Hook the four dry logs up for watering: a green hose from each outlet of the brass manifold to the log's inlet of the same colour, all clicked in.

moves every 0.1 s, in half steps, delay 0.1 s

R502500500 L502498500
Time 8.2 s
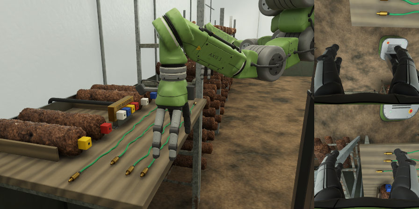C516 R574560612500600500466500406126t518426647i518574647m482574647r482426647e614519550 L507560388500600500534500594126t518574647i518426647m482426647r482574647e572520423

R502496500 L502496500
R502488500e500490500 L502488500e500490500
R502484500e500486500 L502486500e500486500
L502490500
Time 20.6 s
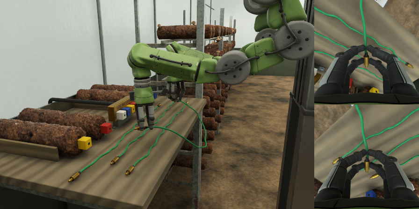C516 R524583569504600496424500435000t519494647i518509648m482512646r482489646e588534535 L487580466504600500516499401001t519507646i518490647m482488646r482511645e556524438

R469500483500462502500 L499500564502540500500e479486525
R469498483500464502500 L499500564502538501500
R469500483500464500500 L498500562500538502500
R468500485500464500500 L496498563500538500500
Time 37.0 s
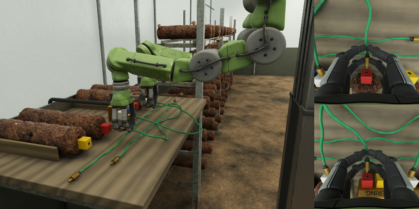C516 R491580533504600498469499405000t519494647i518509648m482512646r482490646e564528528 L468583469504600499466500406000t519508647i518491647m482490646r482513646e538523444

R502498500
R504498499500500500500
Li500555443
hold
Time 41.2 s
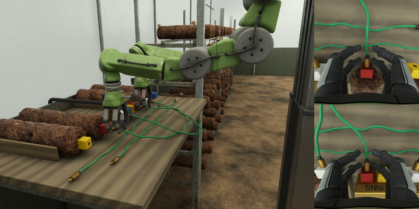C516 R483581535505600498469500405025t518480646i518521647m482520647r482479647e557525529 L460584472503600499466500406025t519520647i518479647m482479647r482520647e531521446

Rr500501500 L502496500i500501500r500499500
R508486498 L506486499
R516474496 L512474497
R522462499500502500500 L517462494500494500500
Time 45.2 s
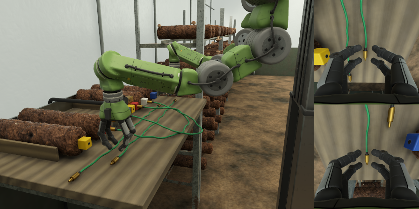C516 R524585603498600496406500533022t518481646i518519646m482519647r482481646e579536552 L466585435502600504594499466023t518519647i518481646m482480646r482519647e541531431

R498542499 L496542499
R500540500 L498540499
R502532500500500500500 L502534500
R502522500 L502524500
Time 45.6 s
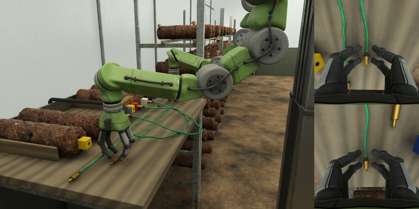C516 R523593603499600496406500534022t518481646i518519646m482519647r482481646e579538552 L465593435502600504594500466023t518519647i518481646m482480646r482519647e541533431

R504516499 L502516500
R504510499
hold
R501510498 Lm500501501
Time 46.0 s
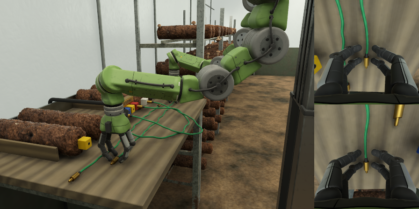C516 R523594603498600497406499534022t518481646i518519646m482519646r482481646e579538552 L465594435501600503594501467023t518519647i518481646m482480646r482519646e541534431

Rr500500501
Rt500502501i500498500m500498501r500501501 Lt500497500i500502500m500502501r500498501
Rt500504501i500495500m500496501r500503501 Lt500495500i500505500m500504500r500496500
Rt500504500 Lt500495500m500505500
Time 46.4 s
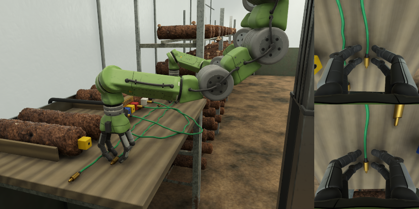C516 R523594603498600497406499534021t518482647i518518646m482519646r482481646e579538551 L464594435500600503594501467021t518518647i518481646m482481646r482520646e541534432

Rt500506499i500495500m500495500r500504500 Lt500495500i500505500
Rt500506500i500495500m500494500r500505500 Lt500495500i500505500m500505500r500496500
Ri500495500r500505500 Lt500495500i500505500
Rt500504500i500495500m500495500 Lt500495500i500505500m500504500
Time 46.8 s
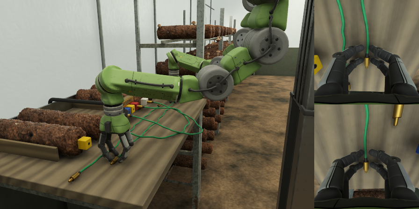C516 R523594603498600497406499534007t518489647i518512647m482515647r482484646e579538551 L464594435500600503594501466007t518511647i518488647m482485646r482517646e541534432

Rt500505500i500495500m500495500r500505500 Lt500495500i500505500m500504501r500496501
Rt500505500i500495500m500495500r500505500 Lt500495500i500505500
Rt500505500i500495500m500499500r500502500 Lt500494500i500506500m500505501
Rt500507500i500493500r500499500 Lt500493499i500507499m500506500r500495500
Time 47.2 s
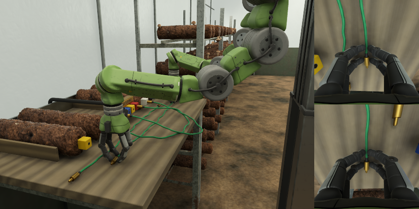C516 R523594603498600498406499534002t518491648i518509647m482514647r482486647e579538551 L464594435500600503594501466003t518508648i518490648m482486647r482516647e541534432

Rt500508499i500492499r500499500 Lt500497499i500503499m500502500r500494500
Rt500506497i500492497m500494498r500505498 Lt500492497i500510496m500508497r500493498
Rt500514493i500481491m500483494r500517494 Lt500485493i500520491m500518492r500484493
Rt500520489i500472485m500475488r500525489 Lt500479489i500528485m500526487r500476488
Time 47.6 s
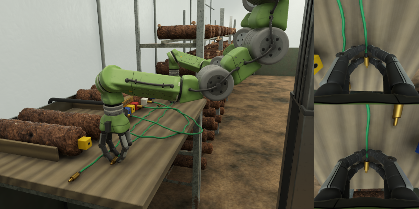C516 R523594603498600497406499534001t518492648i518509648m482513647r482486647e579538552 L464594435500600503594501466002t518508648i518490648m482487647r482514647e541534431

Rt500522488i500470483m500473486r500527487 Lt500478488i500530483m500527486r500475487
hold
Rm500474487
hold
Li500530484
hold
R503510495t500526485i500465478m500468482r500531483 Lt500474485i500536478m500532482r500469483
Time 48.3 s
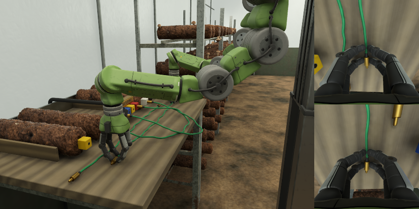C516 R523594603498600496406499534000t518493648i518509648m482512647r482488646e579538552 L464594435500600504594501466002t518507648i518490648m482488647r482513646e541534431

R503498495t500538473i500450458m500453464r500546465 L506502501t500462473i500550459m500547464r500454466
R503482495t500544462i500444442m500446449r500553450 L506492501t500456463i500556443m500554449r500447451
R503454497t500545462i500444441m500446448r500553450 L504478499500504500500t500456462i500556442m500554448r500447450
R503430495500496500500 L503468497500510500500
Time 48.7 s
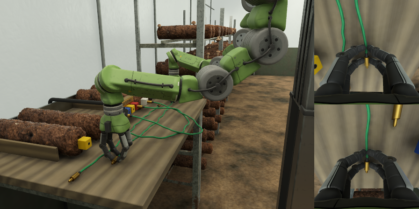C516 R523592603499600496406500534000t518493648i518507647m482512646r482489646e579538552 L465593435501600504594500466001t518507648i518490648m482489646r482512646e541534431

R505420485500488500500t500544462i500445442 L503472497500520500500
R503422470500480500500 L504484499500528500500
R500436455500472498500 L502490500500532500500
R496452441498466499500 L501492498500532500500
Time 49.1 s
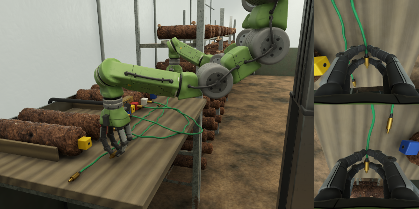C516 R524577599498600497403499524000t518493647i518507647m482512646r482489646e579535551 L465589435502600504588500452001t518507647i518490648m482489646r482512646e541532431

R496468431498462499500 L500492498500532500500
R499480426498462499500 L502494500500532500500
R500488424498462499500 L502492500500532500500
R500494422498462499500 L502490500500534500500
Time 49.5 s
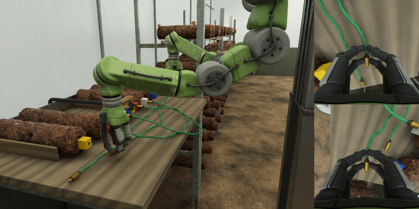C516 R523571585501600496400500498000t518493647i518507647m482512646r482489646e581532544 L465587435502600503574500433001t518507647i518490648m482489646r482512646e540531431

R498498422498462499500 L502490500500534500500
R499500424498462500500e506500482 L502492500500532500500e494484501
R499500424498462500500 L500492500500532500500
R499500424498462500500 L500492500500532500500
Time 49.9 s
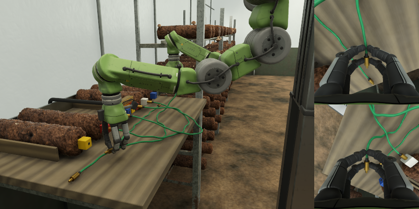C516 R522570569502600495404501471000t518493647i518507647m482512646r482489646e584532537 L465586435503600502556500417001t518507647i518490648m482489646r482512646e540529432

R500500422498462499500 L502492500500532500500
R500500424498464499500 L501490498500532500500
R499500424498464500500 L501490498500532500500
R495500425498462500500 L500492498500532500500
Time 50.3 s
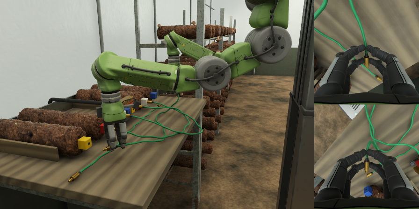C516 R522570553504600496416501447000t518493647i518507647m482512646r482489646e588532531 L464584435504600502535500406001t518507647i518490648m482489646r482512646e539527432

R489500427498462500500 L500492498500532500500
R482500426498462499500 L498494499500534500500
R475500428498462499500 L497498497500534500500
R468498434498462500500 L495498497500532500500
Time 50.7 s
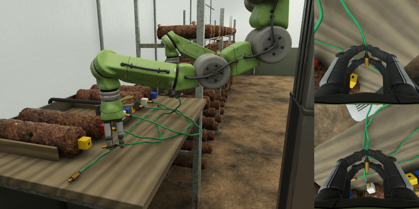C516 R519570538506600497433501425000t518493647i518507647m482512646r482489646e589531528 L464583434504600501512500401001t518507647i518490648m482489646r482512646e539526432

R459498440498464500500 L495500497498532500500
R450498446498464500500 L494500499498532500500
R440500457498464500500 L494500501500532500500
R434500464498466500500 L494500501500532500500
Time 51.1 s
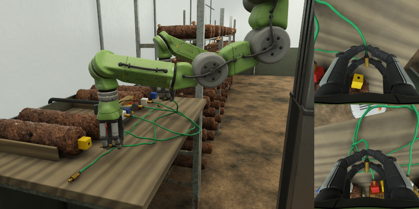C516 R510570526507600498455501410000t518493647i518507647m482512646r482489646e581530525 L462583434504600499489499401001t518507647i518490648m482489646r482512646e537524432

R431506471498474500500 L496500501500532500500
R437514476499482502500 L496498501500528500500
R452526487499490502500 L497498503500524500500
R465536498 L495498503500520500500
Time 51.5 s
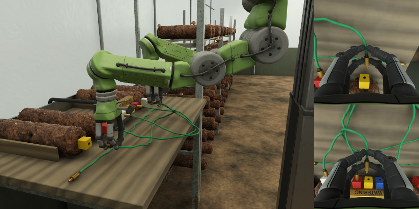C516 R496573520508600498472501404000t518493647i518507647m482512646r482489646e567528523 L461584434504600498468500405001t518506647i518490648m482489646r482512646e536523432

R471536507 L489496507500516500500
R472530513 L483496508500510500500
R474516512 L481498508
R480506511 L485500506
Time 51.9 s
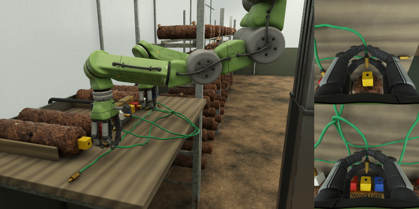C516 R489580521508600498473500404000t518493647i518507647m482512646r482489646e561529523 L458583435504600498459500409001t518506647i518490648m482489646r482512646e533522433

L493498504
L499496502
hold
Li500557442
